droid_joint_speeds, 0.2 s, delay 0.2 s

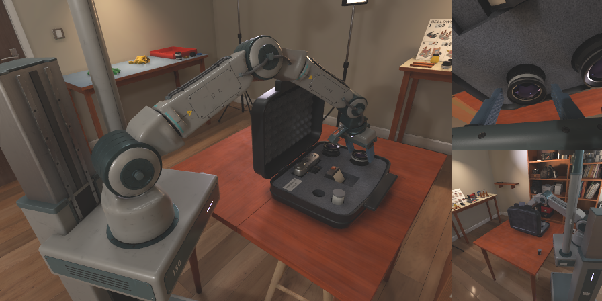R joints -55 63 -17 65 27 31 -16, 580 540 825, 29 30 -91, -72 70 0, 70. Torso joints 506. Base. Camera 420 -394 1342, -30 82 -49, 95 30 -7

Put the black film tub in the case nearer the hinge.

[0.07, -0.06, 0.15, 0.04, -0.22, 0.00, 0.13, 0.42, 0.002, 0.000, 0.000, 0.00]
